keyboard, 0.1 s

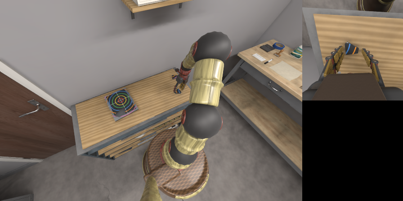R 246 807 600, -1 100 -1, -85 -2 -52, 66. Base. Camera 870, 0 86 51, 100 0 0

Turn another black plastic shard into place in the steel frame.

-
